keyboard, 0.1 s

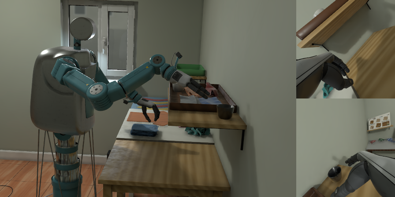R 232 269 1463, 83 55 11, 13 0 -99, 96, tips 15 -9 124, 21 102 125, 4 103 125. L 46 557 2061, 29 95 -9, -91 31 26, 20, tips 15 -29 124, 21 -65 125, 4 -65 125. Base. Camera 710, 1 21 98, 100 -4 0

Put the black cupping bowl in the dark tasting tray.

R> d4 f3 s9 e1 L> x1
